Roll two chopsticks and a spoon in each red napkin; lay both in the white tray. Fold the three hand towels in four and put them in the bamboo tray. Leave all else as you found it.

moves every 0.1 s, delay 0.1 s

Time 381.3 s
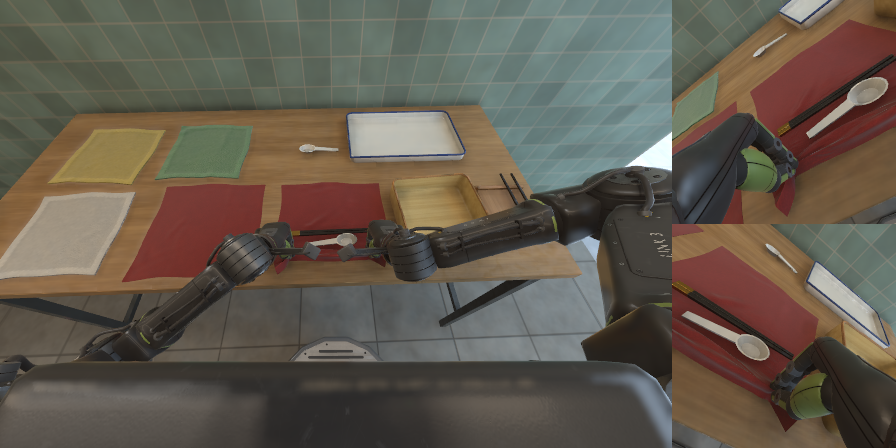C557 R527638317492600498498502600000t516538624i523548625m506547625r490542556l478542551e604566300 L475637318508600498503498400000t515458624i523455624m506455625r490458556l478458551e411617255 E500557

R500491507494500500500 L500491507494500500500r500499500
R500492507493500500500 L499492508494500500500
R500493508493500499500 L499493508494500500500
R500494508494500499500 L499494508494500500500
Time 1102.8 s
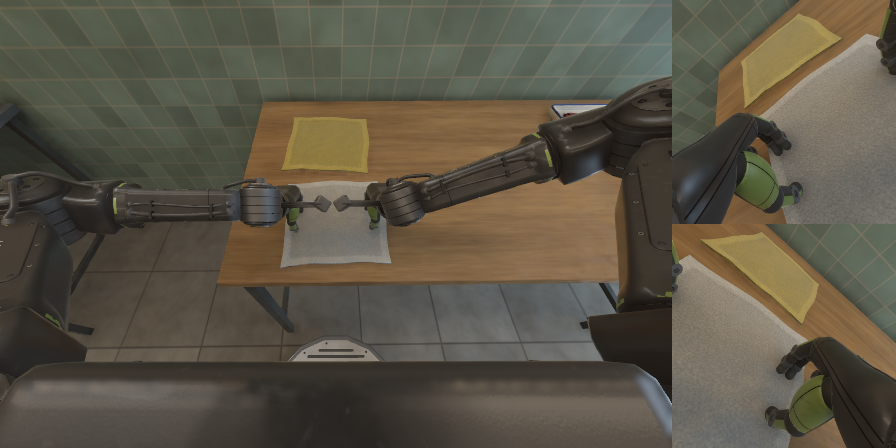C557 R527632339496600500500500600041t515517625i524574625m506574625r490541566l479539560e594543308 L478630340504600501501501400041t515482624i523426625m506426625r490460566l479460559e402568298 E500557

Rt500506500i500495500m500495500 Li500505500m500505500
Ri500495500m500495500 Lt500497500i500505500m500505500
Rt500506500i500494500m500495500 L500502499t500496500i500505500m500505500
Rt501507500i500494500m500495500 Li500505500m500504500
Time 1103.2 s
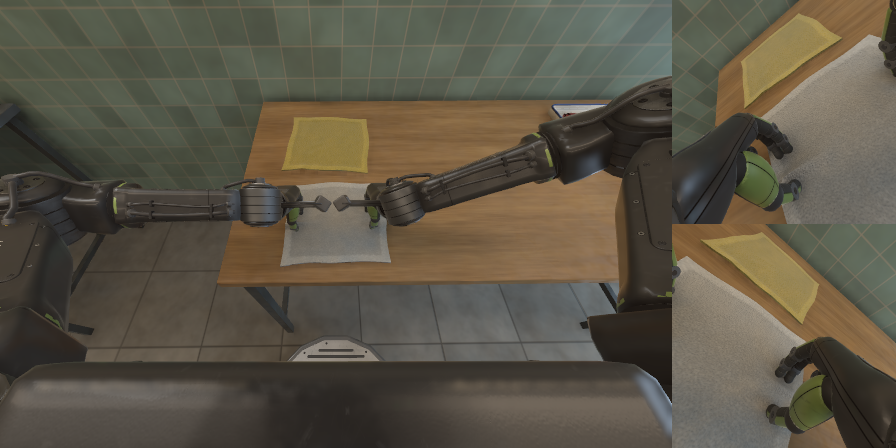C557 R527632339496600500500500600034t514520625i524569626m506569625r490541566l479539560e594543308 L478630340504600501501501400034t515479624i523431625m506431625r490460566l478460559e402568299 E500557

R501501500t501507500i500494500m500495500 Lt500496500i500505500m500504500
Rt501507499i500494500m500495500 Lt500496500i500505500m500504500
Rt500508499i500494500m500495500 Lt500496501i500506500m500504501
R501502499i500493500m500495500 Lt500495500i500506499m500504500
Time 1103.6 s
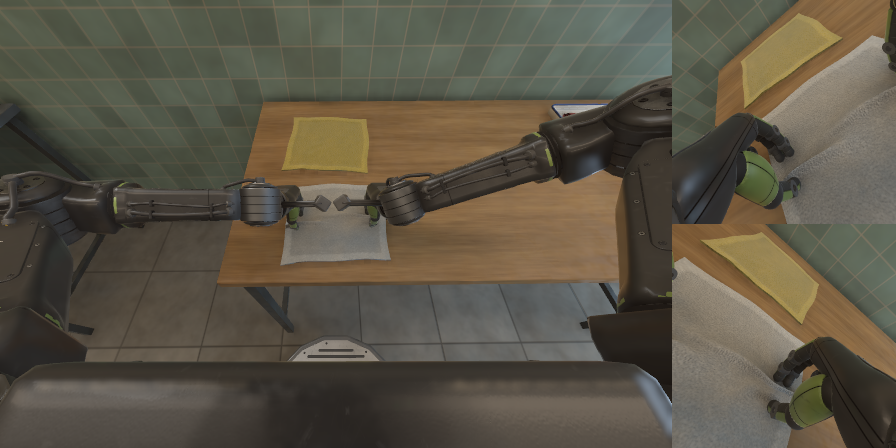C557 R527632339496600500500500600020t515527625i524561626m506562625r490541566l479539560e594543308 L478630340504600500501500400024t515476624i524437626m506437625r490460566l479460559e402568298 E500557

Rt500505500i500493500m500495500 Lt500494500i500506500m500504500
Rt500504500i500493499m500495500 L500502498t500493500i500505500m500505500
Rt500505500i500492499m500495500 Lt500494500i500505500
Rt500506500i500493499m500495500 Lt500493499i500506499m500504500
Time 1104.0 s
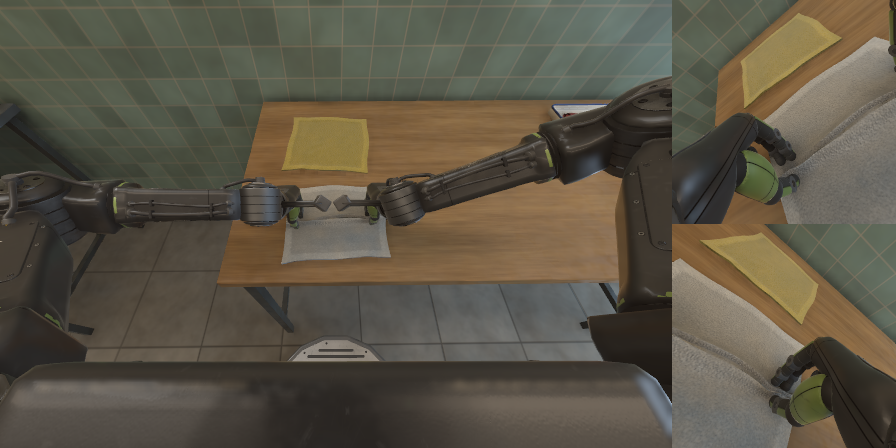C557 R527632339496600500500500600009t515531625i524554626m507556625r490541566l479539560e594543308 L478630340504600500501500400015t515472625i524443626m506441625r490460566l479460559e402568299 E500557

Rt500507500m500494500 Lt500492499i500506499m500505500
Rt500502499m500494500 Lt500492499i500506499
Rt500507498i499497499m499498499 Lt500497499m500505500
Rt501514496i498494498m499495497r500500499l500500499 Lt500498499i499504499m500505500
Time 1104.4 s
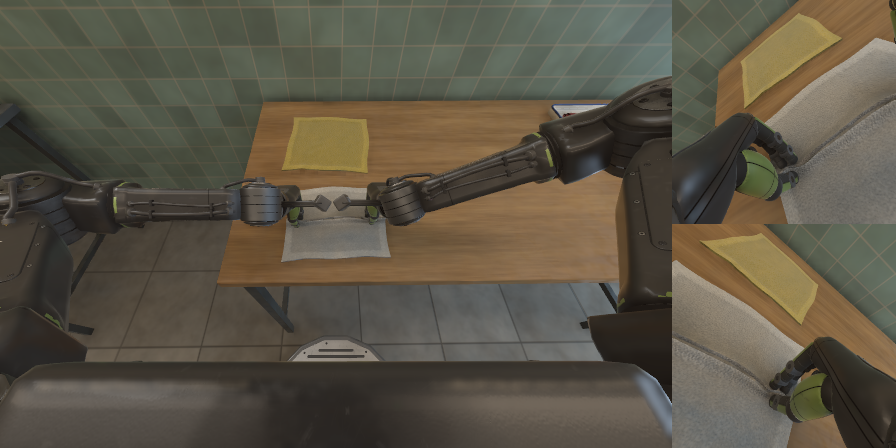C557 R527632339496600500500500600004t515531626i525549625m507551627r490541566l479539560e594543308 L478630340504600500501500400006t515468625i524449625m506446625r490460566l479460559e402568299 E500557

Rt501521494i497492497m499493496r500500497l501500497 L500502498i499499500m500505500
R501502498t502524492i496490496m499491495 L500501498t500495499i499500500m500501500
Rr500500497l501501497 Lt501488497i499503499m499502498r500500499
Rr500500497 L500502498t502482495i498506498m499505497r500500497l500500498
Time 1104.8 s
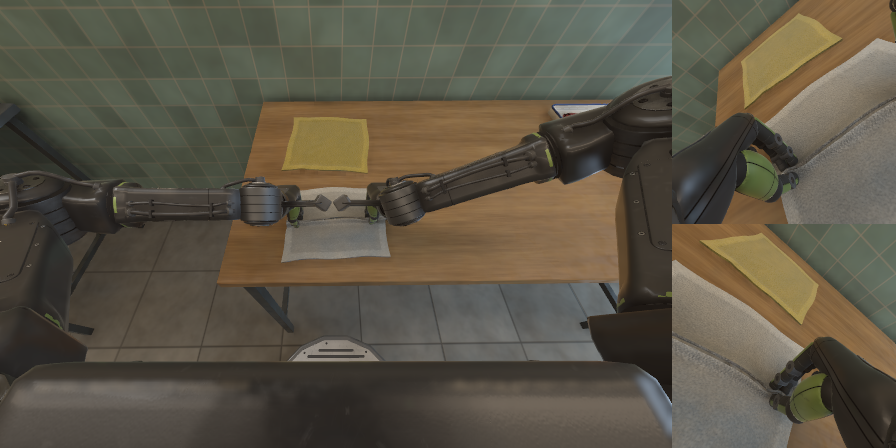C557 R527632339496600500500500600002t515533625i524548625m506551626r490540564l479539557e594543308 L478630340504600500501500400005t515470625i524450625m507450626r490460566l478460559e402568299 E500557

Rr500500497l500500498 Lt502478493i498508497m499508496l501500497
Rr500500497l500500498 Lr500500497
Rl500500498 Li498508497r500500497l501499498
Rr500501497l500501498 Lr500500497l501500498
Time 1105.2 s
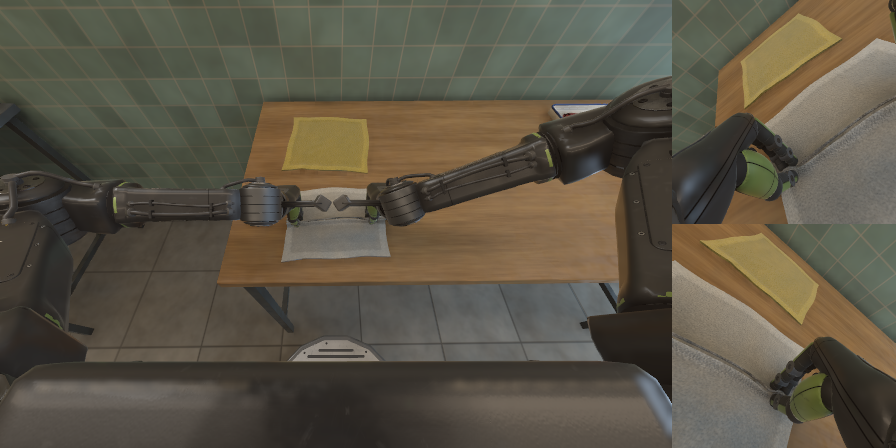C557 R527632339496600500500500600002t515533625i524549625m506551626r490540560l479540554e594543308 L478630340504600500501500400002t515468625i524451625m506449625r490460563l479460557e402568299 E500557

Rl500501498 Lr500500497l500500498
Lt502479493r500500497l500500498
Rr499501498l500501499 Lm500508496l500500498
Rl500501499 Lr500499498l500499498
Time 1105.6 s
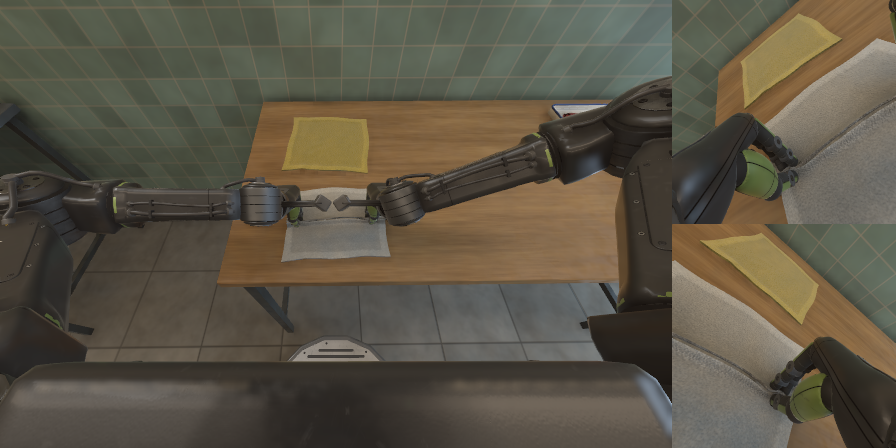C557 R527632339496600500500500600002t515533625i524549625m506551626r490541557l478541552e594543308 L478630340504600500501500400002t515468625i523452625m506450625r490460559l479460554e402568298 E500557

Rr500501499 Lm499509496l500499498
Rr500501499 Li498508497r500499499
Lr500499499l500499499
Lt502478493
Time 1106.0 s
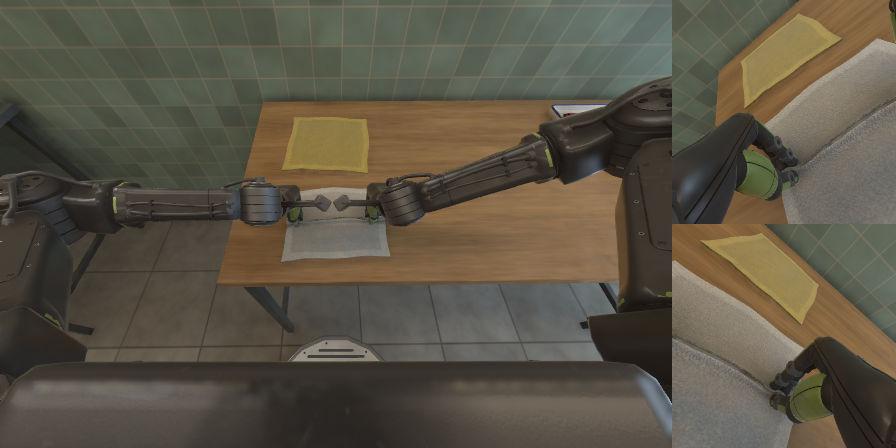C557 R527632339496600500500500600002t515533625i524549625m506551626r490542556l478542551e594543308 L478630340504600500501500400002t515468625i524452625m506450625r490459557l478459552e402568298 E500557

R501503499 Lr499499499
Lr499499499
R501502499 Lr500498499
Li497508497
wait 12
R501499498 L500499499
R501496498 L500496499
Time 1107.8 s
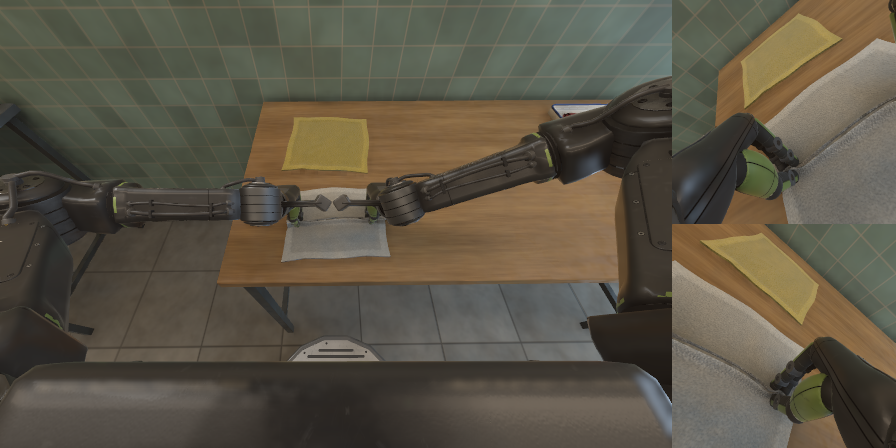C557 R527632339496600500500500600001t515533625i524548625m506550625r490543556l478542551e594543308 L478629340504600500501500400001t516467625i524452625m505450625r490457556l478458551e402568298 E500557

R501493499 L500493499m500509495
R501490499 L500490498
R501488499 L500489498
R500488499 L500489499t501478492
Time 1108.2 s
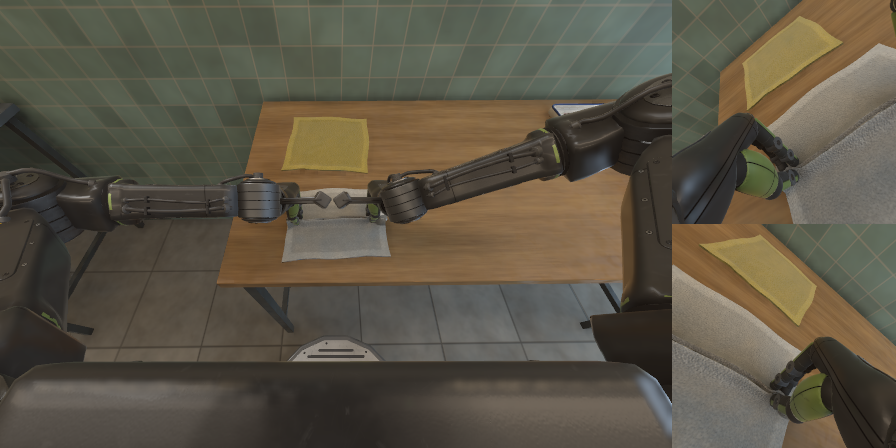C557 R527629338496600500500500600001t515533625i524548625m506550625r490543556l478542551e594541307 L478627339504600500501500400001t516467625i525452625m506450625r490457556l478458551e401567298 E500557

R500492499 L500492500
hold
hold
hold
R500493499 L500493499
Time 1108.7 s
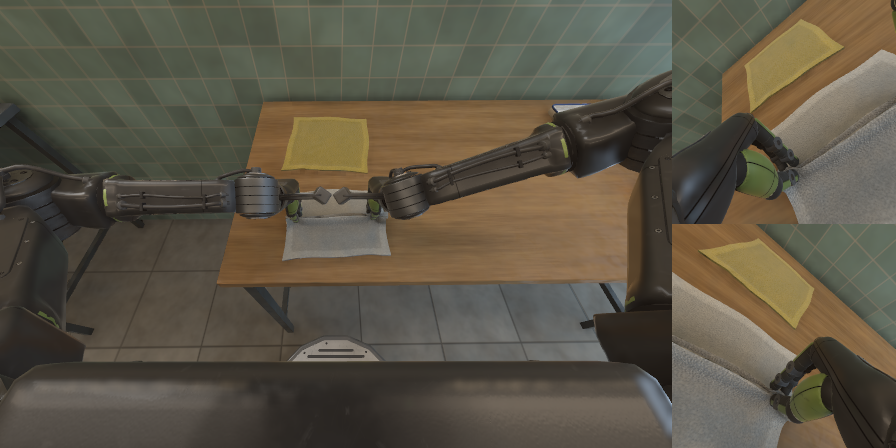C557 R527626338496600500500500600001t515533625i524548625m506550625r490543556l478542551e595540306 L478624339504600500501500400001t516467625i525452625m506450625r490457556l478458551e401566298 E500557

R500487498e501489498 L500487499
R500484497 L500484500
R500484497 L500485500
R500483498500500499500 L500483500500501500500
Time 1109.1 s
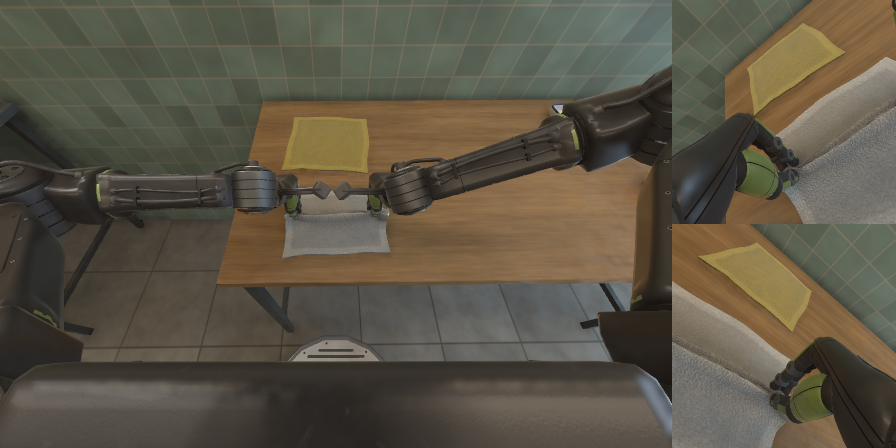C557 R527621338496600500500500600001t515533625i524548625m506550625r490543556l478542551e596535305 L478619339504600500501500400001t516467625i525452625m506450625r490457556l478458551e401563299 E500557

R500482499 L500483500e498488501
R500481499 L500482500
R501480499 L501481501
R501479498e503485494 L501479501500501500500
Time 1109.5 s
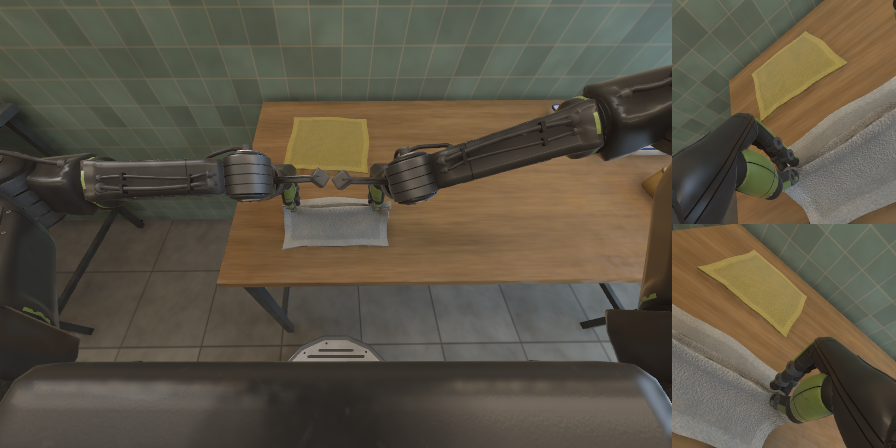C557 R527615338497600500500500600001t515533625i524548625m506550625r490543556l478542551e596531304 L478613340504600500500500400001t516467625i525452625m506450625r490457556l478458551e400559299 E500557

R501477499e501483494 L501477501
R500477499500501500500 L500476501500501500500
R500477499500502500500 L500477502500501500500
R501480500 L500480503500502500500
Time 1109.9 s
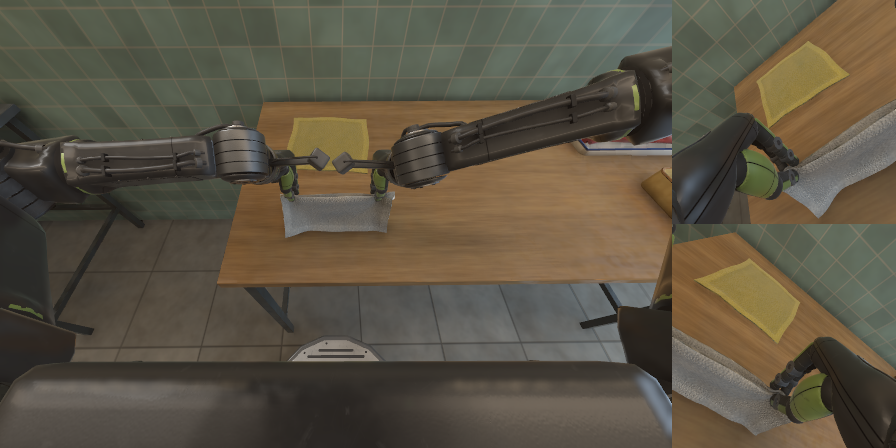C557 R527605338496600500501500600001t515533625i524548625m506550625r490543556l478542551e597525301 L478604340504600500498500400001t516467625i525452625m506450625r490457556l478458551e400555300 E500557

R502483500500502500500 L501483503501502500500
R503488500500503500500 L502488504501502500500
R503492500500503500500 L504491505500502500500
R505493501500503500500 L506492508500504500500
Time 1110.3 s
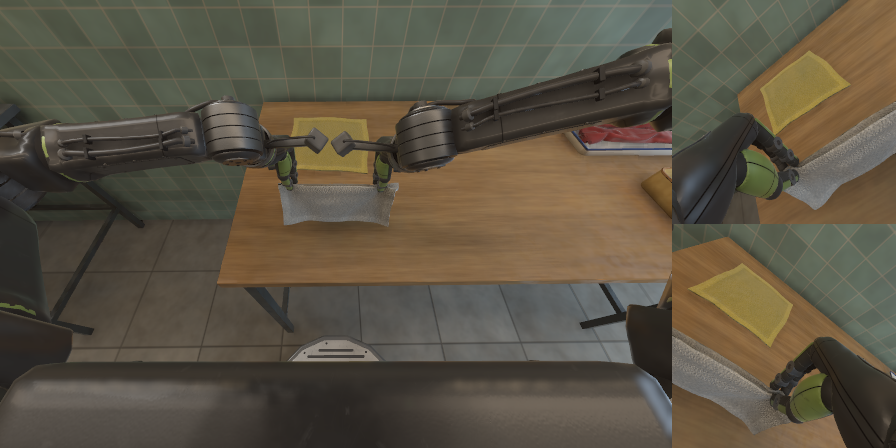C557 R528598338496600500504500600001t515533625i524548625m506550625r490543556l478542551e598521299 L479597342504600500496500400001t516467625i525452625m506450625r490457556l478458551e400552300 E500557

R508493502500504500500 L508493510501505500500
R510494503501505500500 L511494512501505500500
R511494503501506500500 L513494514501506500500
R513495504501507499500e503496496 L515494515501507500500
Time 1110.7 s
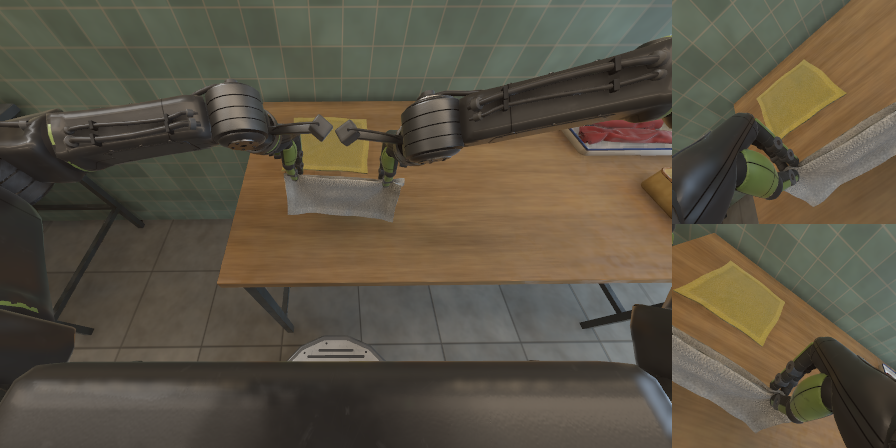C557 R531596340496600501510499599001t514533625i524548625m506550625r490543556l478542551e600521298 L482594347504600500489501401001t516467625i525452625m506450625r490457556l478458551e403551302 E500557

R514495505501508499500e503496496 L516494517502507500500
R515495505501508500500e505499496 L517495518502508500500
R516495505502508500500e507498495 L518495518502508499500
R516496505502508500500 L519496519502508499500
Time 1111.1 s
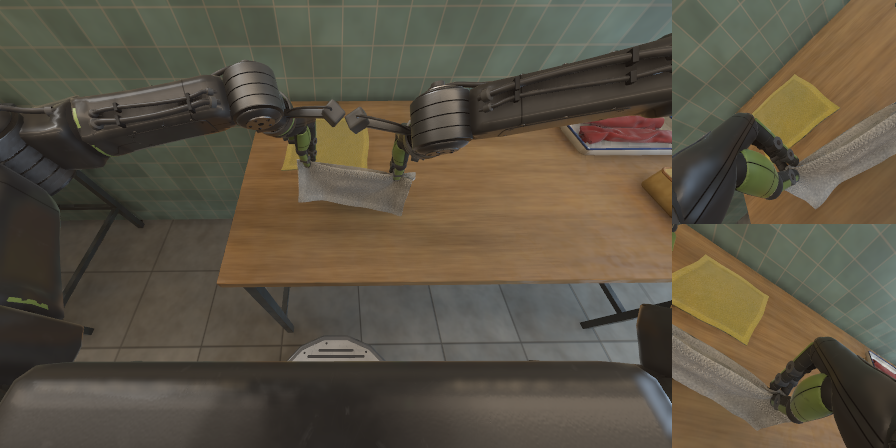C557 R538594342497600503523498597001t514533625i524548625m506550625r490543556l478542551e602519295 L491592355504600501476502403001t517467625i525452625m506451625r490457556l478458551e410550306 E500557

R516497505501508499500 L518497519501508500500
R515497505501508499500 L518497518501508500500
R514497505502508500500 L517497518502507499500e516497508
R513498505502507500500 L516499516502507499500e516498507
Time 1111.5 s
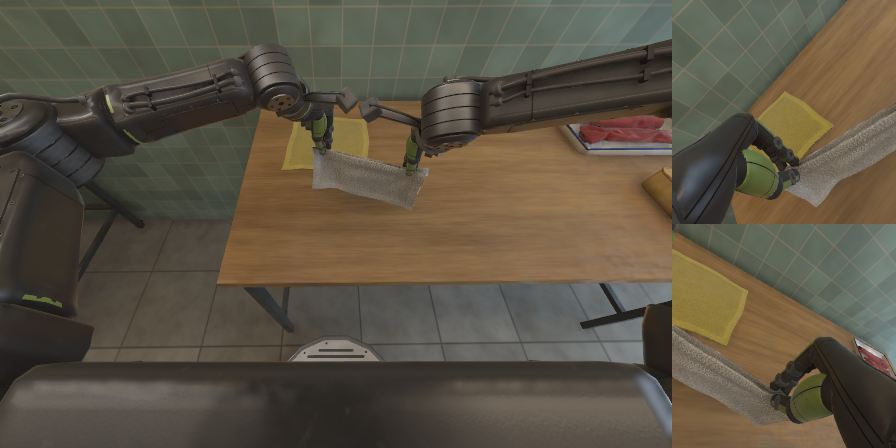C557 R544593345498600505533496594001t513533625i524548625m506550625r490543556l478542551e604519294 L498590363504600502466503406001t517467625i525452625m506451625r490457556l478458551e416550309 E500557

R512498504501507499500 L515498515502507500500
R511498504501506499500 L514499515502506500500
R511499505501506499500 L514499515502506499500
R511499505501506499500 L514499514501506499500
